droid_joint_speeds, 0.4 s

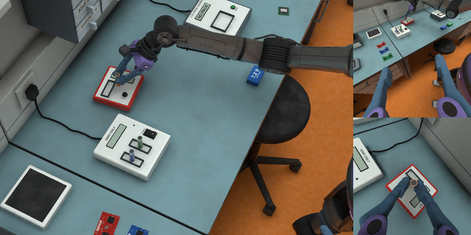R joints 38 43 2 56 -132 64 -24, 636 -631 94, 66 -3 -75, -4 -100 0, 12. L joints 45 41 -35 127 -96 69 1, 416 66 276, 20 -81 -55, -93 -34 16, 100. Torso joints 291. Camera 833 337 1374, -20 -51 -84, -95 33 3

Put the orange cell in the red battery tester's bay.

[0.13, 0.00, -0.03, -0.22, 0.02, -0.06, -0.13, 1.00, 0.00, 0.00, 0.00, 0.00, 0.00, 0.00, 0.00, 0.00, 0.000]
